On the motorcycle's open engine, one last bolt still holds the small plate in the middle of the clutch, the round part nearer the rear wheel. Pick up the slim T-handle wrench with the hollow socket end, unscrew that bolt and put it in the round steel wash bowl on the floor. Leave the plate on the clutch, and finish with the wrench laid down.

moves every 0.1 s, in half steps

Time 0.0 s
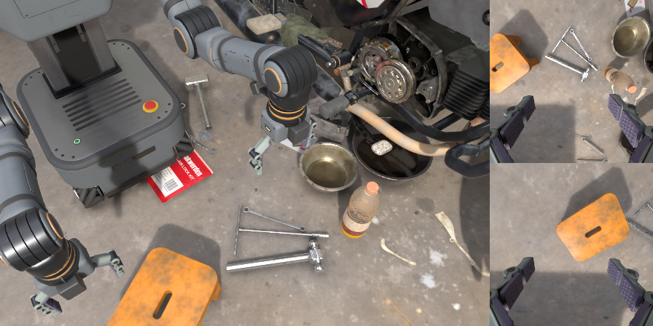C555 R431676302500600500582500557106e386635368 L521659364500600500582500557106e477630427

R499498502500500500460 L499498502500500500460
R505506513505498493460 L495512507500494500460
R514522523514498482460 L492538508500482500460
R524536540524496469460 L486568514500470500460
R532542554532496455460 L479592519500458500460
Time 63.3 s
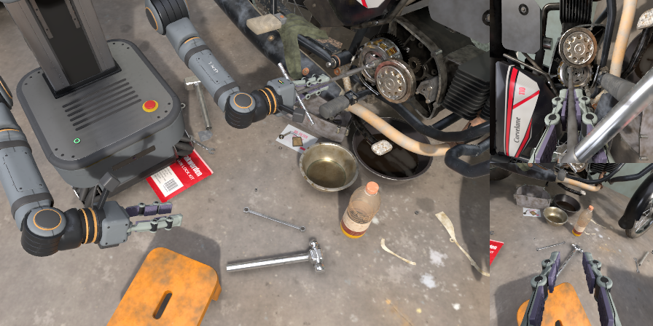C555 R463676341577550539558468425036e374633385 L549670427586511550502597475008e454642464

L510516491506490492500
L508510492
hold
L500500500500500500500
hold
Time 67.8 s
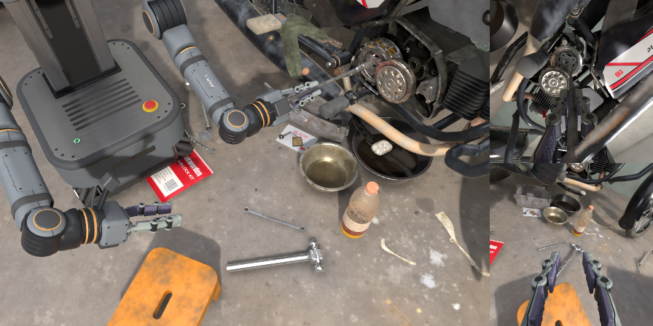C555 R462676341577550539558468425036e374633385 L543671424583506556470420552008e454640456

L497490501616510580500
L499492502618512581500
L499492502619512579500
L499492502619512579500
L501492503617512579500
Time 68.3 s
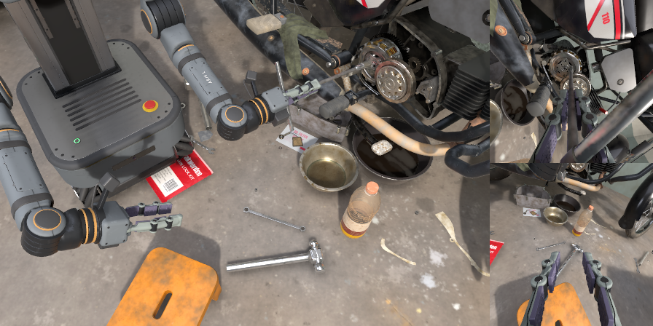C555 R462676341577550539558468425036e374633385 L543669424584507554529410468008e452641458

L501492503616514580500
L501492503616514580500
L502492501619516579500
L502490501619516579500
L502492501619518579500
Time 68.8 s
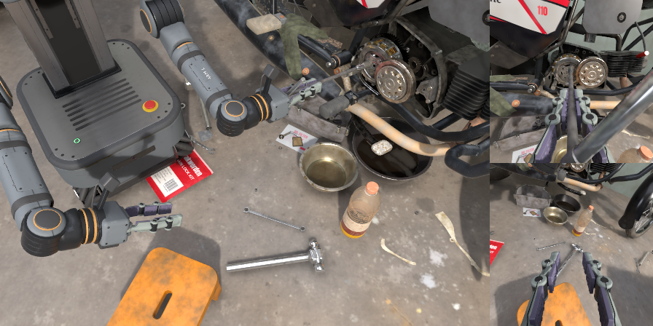C555 R462676341577550539558468425036e374633385 L543668424584511553554495416008e452641459

L499492502616518580500
L499492502616518580500
L499492502617518579500
L501492503617520579500
L501494503609520576500
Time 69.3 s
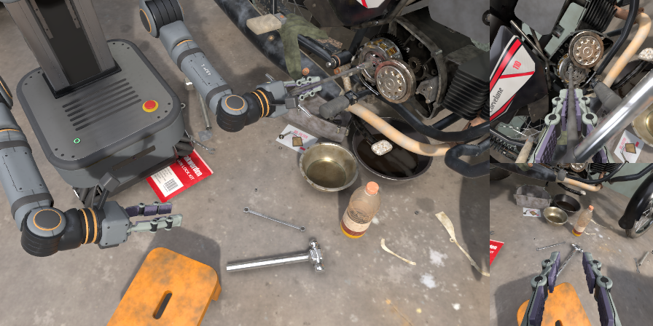C555 R462676341577550539558468425036e374633385 L543667424584515553517584449008e451642460

L501494503577514554500
hold
L500498500512502507500
hold
L499498502502500501500
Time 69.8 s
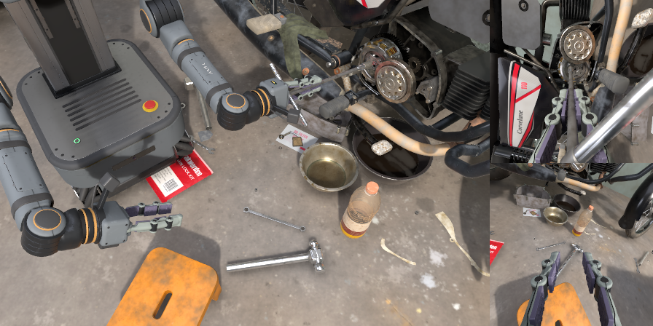C555 R462676341577550539558468425036e374633385 L543667424583516553499596472008e451642460

L499498502
hold
L503498503
L514496514499506497500
L524496525498512495500
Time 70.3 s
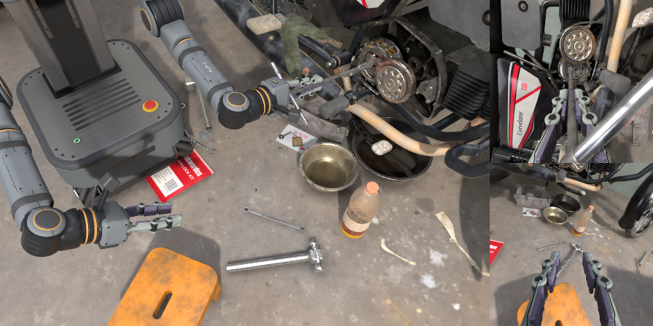C555 R462676341577550539558468425036e374633385 L544667425584516552498596472008e452642461

L525496528
L521494517500506496500
L512496507
hold
L501502503502502501500
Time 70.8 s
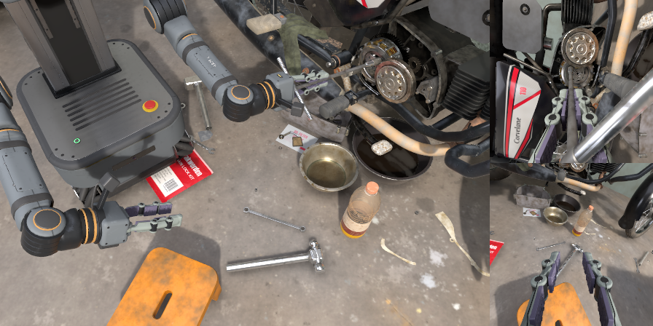C555 R462676341577550539558468425036e373633385 L548666428586515548499596472008e453643466

L500504504503502503500
L500506504497502501500
L503508503492500499500
L504508502494500498500
L504510500500500500500
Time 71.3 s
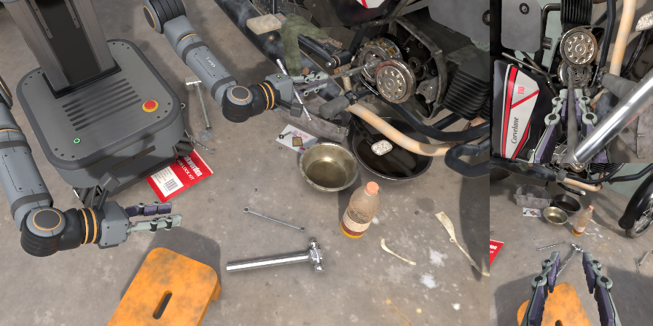C555 R462676341577550539558468425036e374633385 L548668428587515548500596471008e452643466

L507514499504498500500
L509514495506494496500
L508516490505490493500
L509514489505490493500
R499498502 L508510492
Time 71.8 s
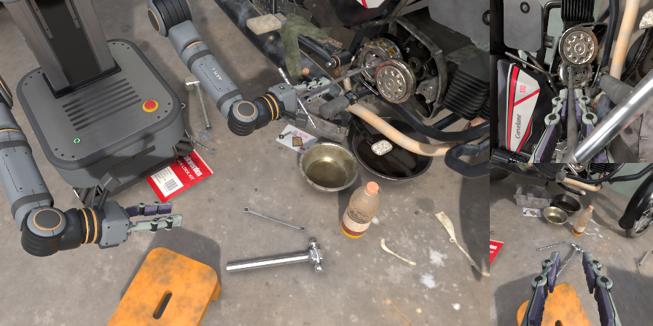C555 R463676341577550539558468425036e374633385 L550671426584508553506597476008e456641460

hold
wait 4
L500500500
hold
hold
hold
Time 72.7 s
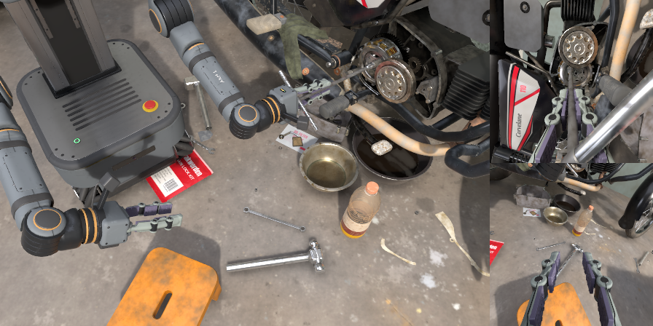C555 R462676341577550539558468425036e374633385 L550672426584508554506597477008e458640458

L501506498459496472500
L503510497420492443500
L503510497389492422500
L503504499381494421500
L500500500377496421500
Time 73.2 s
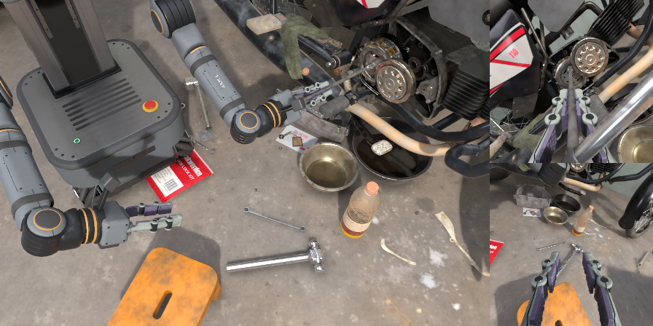C555 R463676341577550539558468425036e374633385 L550673425584504554544553427008e459638455

L499498502377496421500
L499500502378496419500
L500500500379496420500
L500498500379494420500
L499498502379494420500
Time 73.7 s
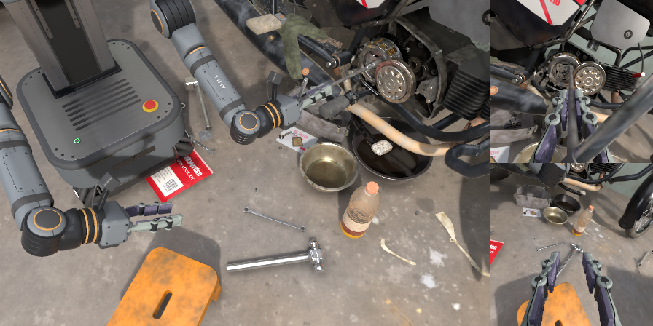C555 R463676341577550539558468425036e374633385 L550673425584503554547448429008e459638455

L499498502378494419500
L499498502378494417500
L499498502378494417500
L499498502378494419500
L499498502378494419500
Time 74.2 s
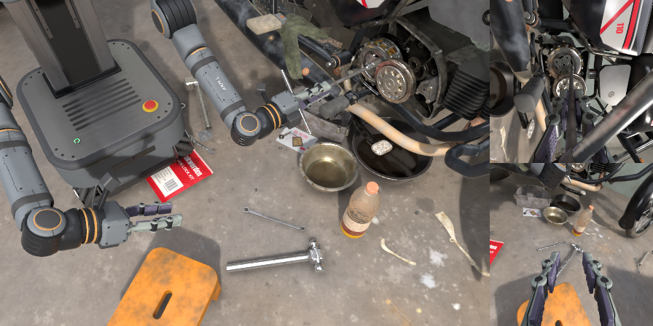C555 R463676341577550539558468425036e374633385 L550673425583502555497400508008e460637454

L499498502379494420500
L499498502379494420500
L499498502379494420500
L499498502378494419500
L499498502378494419500
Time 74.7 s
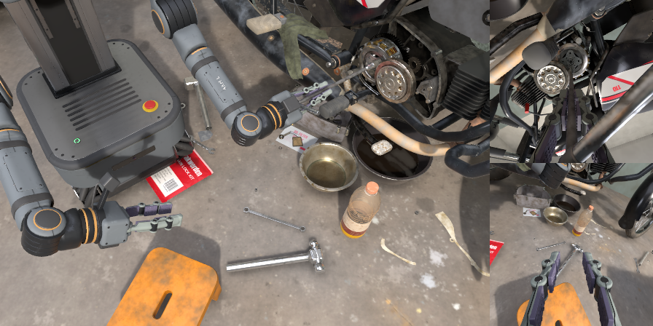C555 R463676341577550539558468425036e374633385 L550673425582504557449462577008e460637453

L500498500378494419500
L499498502380494418500
L499498502380494418500
L499498502387494423500
L494496498418496447500
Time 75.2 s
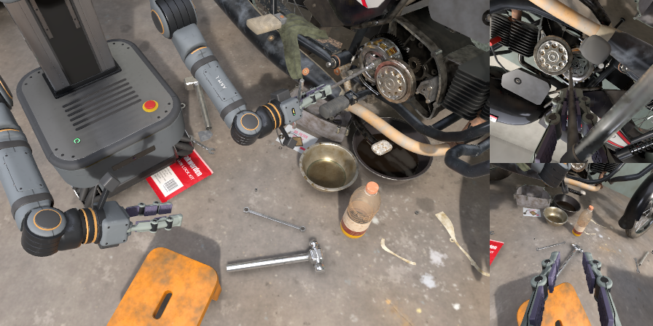C555 R463676341577550539558468425036e374633385 L550673425583505556454563562008e460638454

L489496495
L481496494496500498500
L478496495522500515500
L480496496556504536500
L483494499587504557500
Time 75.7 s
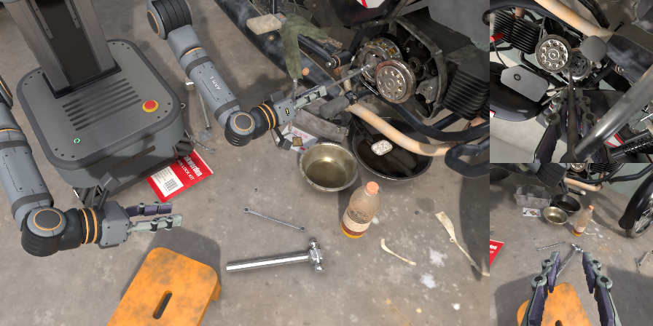C555 R463676341577550539558468425036e374633385 L546673423583505555451554569008e457638454

L487492501608506573500
L488490502615506578500
L488490502617508579500
L488492502619508579500
L488492502619508579500
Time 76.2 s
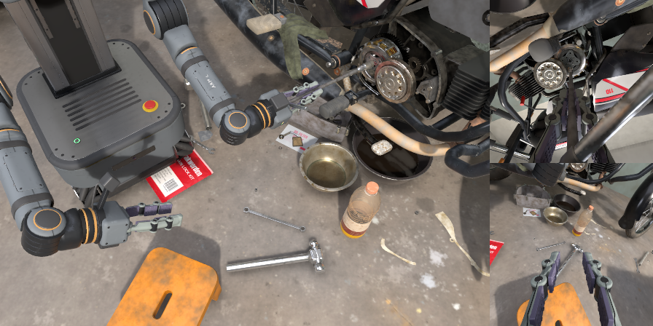C555 R463676341577550539558468425036e374633385 L544672424583505555453453575008e455640456

L489492500619508579500
L493490501619510579500
L497490501618510581500
L499492502618510581500
L501492503617512579500
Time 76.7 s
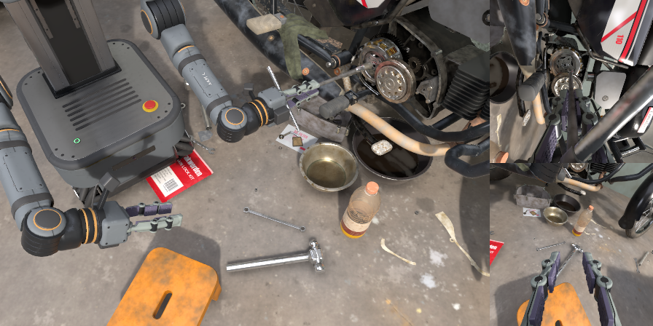C555 R463676341577550539558468425036e374633385 L543670423583507555506400504008e453640457

L501492503617514579500
L501492503617514579500
L501492503619514579500
L499492502619514579500
L499492502619516579500
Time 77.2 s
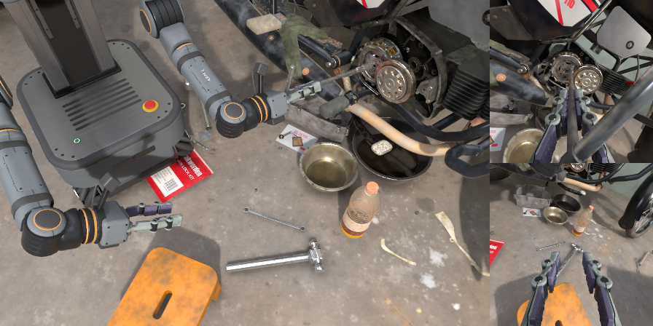C555 R463676341577550539558468425036e374633385 L543669424584510553551453428008e452641459

L499490502617516579500
L501492503617518579500
L501492503616518580500
L501494503618518581500
L501492503619520579500
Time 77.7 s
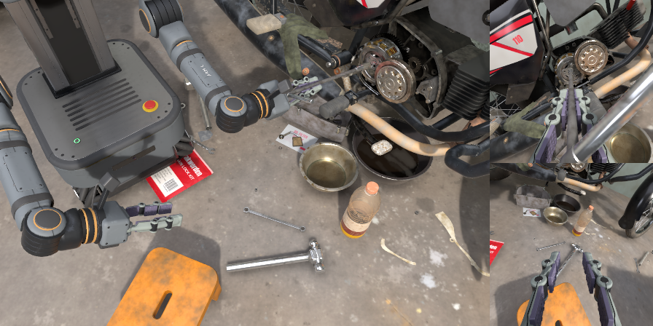C555 R463676341577550539558468425036e374633385 L543668424584515552537555425008e451642460

L501492503619520579500
L499492502610520574500
L500494500577514554500
hold
hold
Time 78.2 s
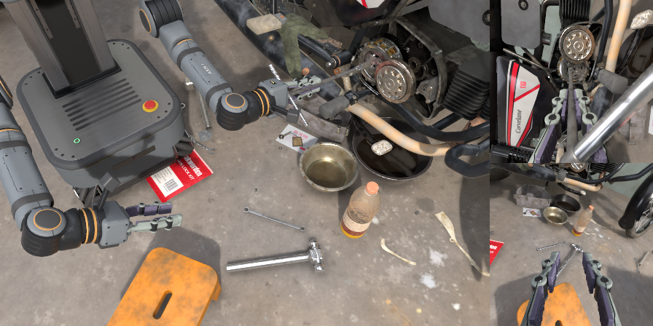C555 R463676341577550539558468425036e374633385 L543667424583517553498596471008e451642460

hold
hold
L515496515505508498500
L528494527508516497500
L530492527
L521492517503508497500
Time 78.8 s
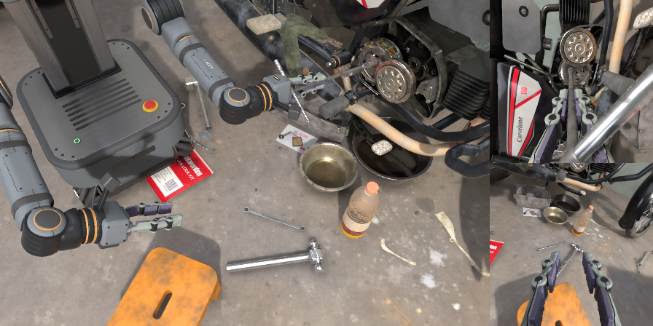C555 R463676341577550539558468426036e374633385 L547666427587515548497597474008e452643466

L510494506
L505500504
L503502503502500501500
L501504503503502503500
L503506503499502502500
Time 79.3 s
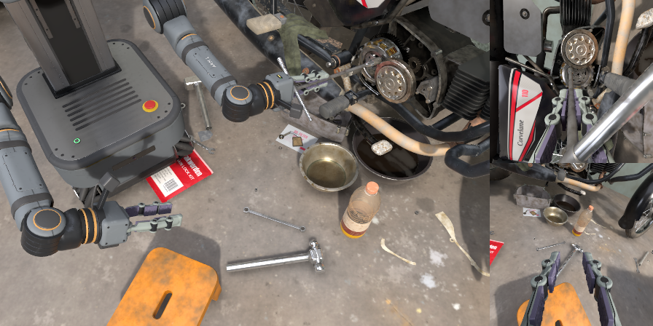C555 R462676341577550539558468425036e374633385 L548666427587514547497597476008e452643466

L503508503492502499500
L503510503494500498500
L504512502500500500500
L507514499504496500500
L509512495504494495500
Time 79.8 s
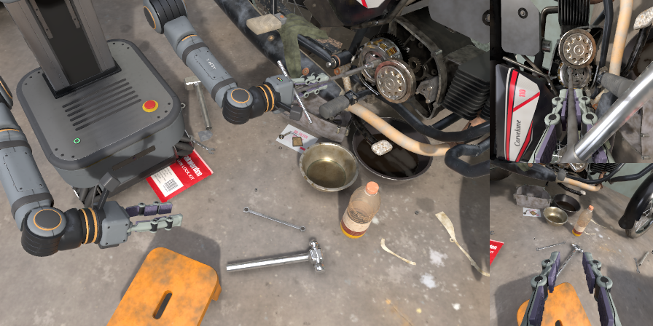C555 R463676341577550539558468426036e374633385 L548669427587513547499597476008e453643466

L508514490505490493500
L511514489506490492500
L508510492505492493500
hold
hold
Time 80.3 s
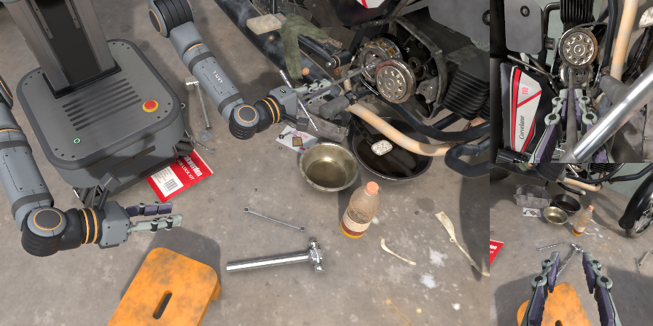C555 R463677341577550539558468425036e374633385 L550671425585506553505598480008e458640458

hold
hold
L503502499464496472500
L504506500428494444500
L503506499399492426500
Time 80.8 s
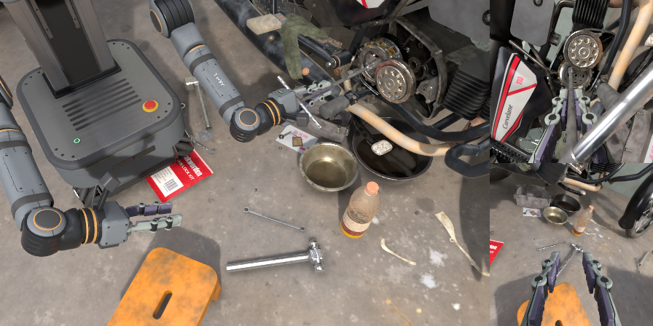C555 R462677341577550539558468425036e374633385 L550672425584504554524587456008e459639456

L501502503391494423500
L499498502389496424500
L498498504389496424500
L498496504389496424500
L498496504389496424500
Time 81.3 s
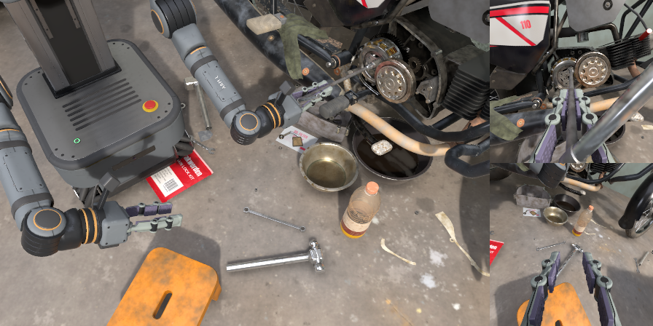C555 R463676341577550539558468425036e374633385 L550673425584501555555503416008e460638455

L498498504389496424500
L498498504389496424500
L498498504389496424500
L499498502389496424500
L499498502389496424500
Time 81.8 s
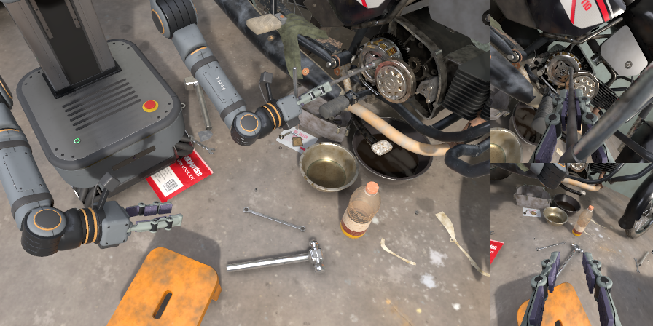C555 R463676341577550539558468425036e374633385 L550673426583501556531416455008e460638454

L499498502387496423500
L497500501387496423500
L497500501389496424500
L499500502389496424500
L499500502389496424500
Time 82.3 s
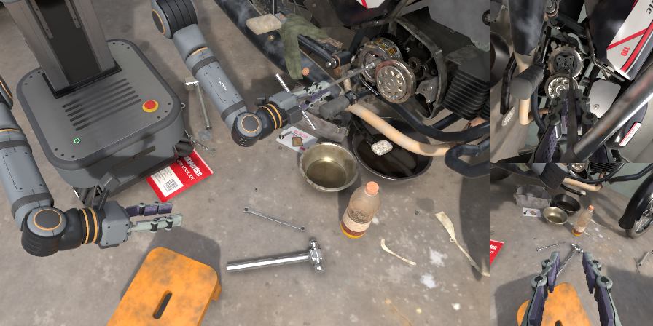C555 R463676341577550539558468425036e374633385 L550673426582502557477410537008e461637453

L499500502387496423500
L500498500389496424500
L500498500389496424500
L500498500389496424500
L500498500389496424500
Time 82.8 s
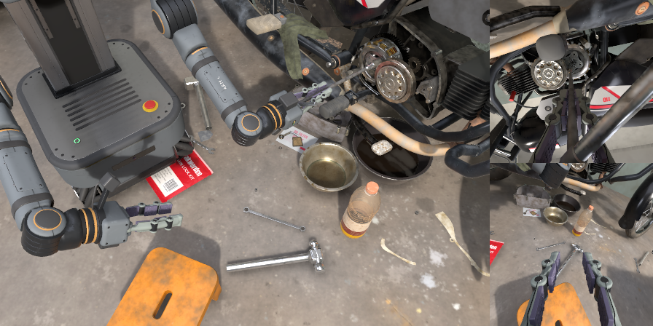C555 R463676341577550539558468425036e374633385 L550674425582504557444490582008e461637453

L500496500389496424500
L500496500389496424500
L500496500394496426500
L494496498426498448500
L489496495
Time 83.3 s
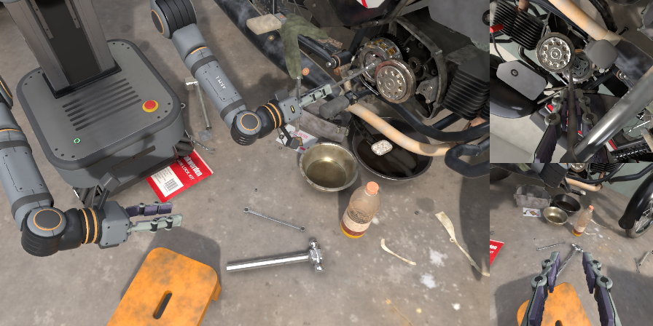C555 R463676341577550539558468425036e374633385 L550673425583504555458570557008e460638454

L482496492498502499500
L476496495521504513500
L477496497554504537500
L482496501586504559500
L488492502608504573500
